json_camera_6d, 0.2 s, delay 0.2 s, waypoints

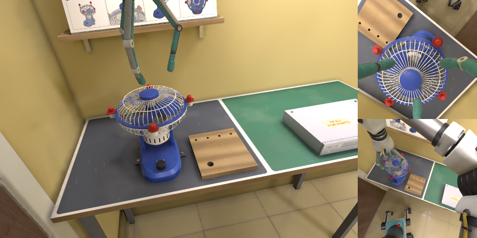R -66 -109 454, 8 81 57, -95 23 -19, 79, tips 0 -46 200, 40 23 200, -40 23 200. Base. Camera 454, -8 -82 -57
{"arm": {"position": [-0.066, -0.109, 0.454], "rotation": [0.288, 0.534, -0.795, -0.955, 0.225, -0.195], "gripper": 0.079, "thumb": [0.000, -0.046, 0.200], "index": [0.040, 0.023, 0.200], "middle": [-0.040, 0.023, 0.200]}, "base": [0.000, 0.000, 0.000]}

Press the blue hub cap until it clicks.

{"arm": {"position": [-0.054, -0.117, 0.418], "rotation": [0.276, 0.527, -0.804, -0.958, 0.222, -0.184], "gripper": 0.080, "thumb": [0.000, -0.046, 0.200], "index": [0.040, 0.023, 0.200], "middle": [-0.040, 0.024, 0.200]}, "base": [0.000, 0.001, 0.000]}
